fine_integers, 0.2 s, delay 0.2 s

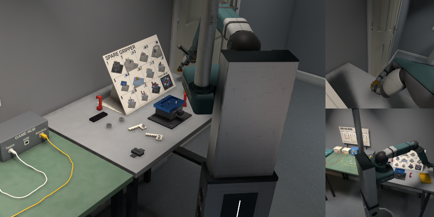R 795 66 88, 32 47 -82, 82 -57 -1, 4, tips 15 33 124, 16 59 125, 7 45 63. Base. Camera -1306 515 1017, 86 -15 -49, -14 -99 6
79533,6627,8810,-24455,-12685,-7521,383,1489,3310,12398,1572,5900,12498,657,4486,6285,0,0,0

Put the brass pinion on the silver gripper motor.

79561,6633,12837,-24490,-12674,-7512,0,1590,4320,12107,1703,4912,12177,653,4486,6271,-4,0,2
